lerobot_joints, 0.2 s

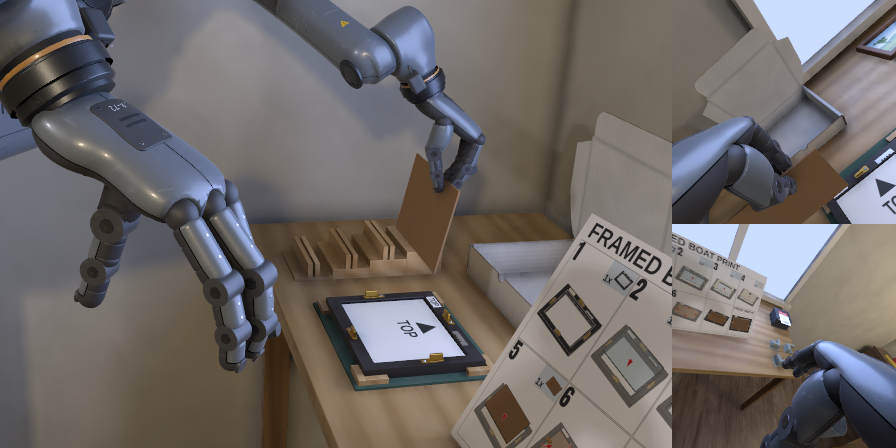R joints 38 92 -22 113 -101 70 -145, 528 -274 341, 0 0 -100, 100 0 0, 96, tips 17 -13 122, 29 106 123, 6 107 125, -18 107 121. L joints 17 103 -37 112 66 -51 67, 520 498 197, -11 -7 -99, -85 -51 13, 0, tips 17 -37 123, 24 -52 125, 6 -52 124, -13 -50 121. Torso joints 749. Base. Camera 789 -700 587, -32 88 -35, 93 36 5
{"right_j1.pos": 37.6, "right_j2.pos": 92.1, "right_j3.pos": -22.1, "right_j4.pos": 112.7, "right_j5.pos": -100.6, "right_j6.pos": 69.7, "right_j7.pos": -144.8, "right_grip.pos": 100, "right_thumb_x.pos": 16.8, "right_thumb_y.pos": -12.7, "right_thumb_z.pos": 121.9, "right_index_x.pos": 29.1, "right_index_y.pos": 106.0, "right_index_z.pos": 123.5, "right_middle_x.pos": 5.6, "right_middle_y.pos": 107.0, "right_middle_z.pos": 124.6, "right_ring_x.pos": -18.0, "right_ring_y.pos": 106.8, "right_ring_z.pos": 121.1, "left_j1.pos": 17.3, "left_j2.pos": 103.1, "left_j3.pos": -37.3, "left_j4.pos": 112.4, "left_j5.pos": 65.8, "left_j6.pos": -51.0, "left_j7.pos": 67.2, "left_grip.pos": 0, "left_thumb_x.pos": 17.2, "left_thumb_y.pos": -37.4, "left_thumb_z.pos": 123.0, "left_index_x.pos": 23.9, "left_index_y.pos": -51.9, "left_index_z.pos": 124.8, "left_middle_x.pos": 5.6, "left_middle_y.pos": -51.7, "left_middle_z.pos": 123.8, "left_ring_x.pos": -12.9, "left_ring_y.pos": -50.2, "left_ring_z.pos": 120.9, "t1.pos": 749.3, "forward.pos": 0.0, "left.pos": 0.0, "turn_left.pos": 0.0}

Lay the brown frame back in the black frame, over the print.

{"right_j1.pos": 37.6, "right_j2.pos": 92.0, "right_j3.pos": -22.1, "right_j4.pos": 112.7, "right_j5.pos": -100.7, "right_j6.pos": 69.7, "right_j7.pos": -144.7, "right_grip.pos": 100, "right_thumb_x.pos": 16.8, "right_thumb_y.pos": -12.7, "right_thumb_z.pos": 121.9, "right_index_x.pos": 29.1, "right_index_y.pos": 105.9, "right_index_z.pos": 123.5, "right_middle_x.pos": 5.6, "right_middle_y.pos": 107.0, "right_middle_z.pos": 124.6, "right_ring_x.pos": -18.0, "right_ring_y.pos": 106.8, "right_ring_z.pos": 121.1, "left_j1.pos": 20.2, "left_j2.pos": 97.9, "left_j3.pos": -36.8, "left_j4.pos": 115.1, "left_j5.pos": 65.9, "left_j6.pos": -57.0, "left_j7.pos": 66.1, "left_grip.pos": 0, "left_thumb_x.pos": 19.0, "left_thumb_y.pos": -55.2, "left_thumb_z.pos": 115.4, "left_index_x.pos": 22.9, "left_index_y.pos": -41.7, "left_index_z.pos": 120.6, "left_middle_x.pos": 5.6, "left_middle_y.pos": -48.8, "left_middle_z.pos": 122.3, "left_ring_x.pos": -12.9, "left_ring_y.pos": -47.2, "left_ring_z.pos": 119.5, "t1.pos": 749.3, "forward.pos": 0.0, "left.pos": 0.0, "turn_left.pos": 0.0}
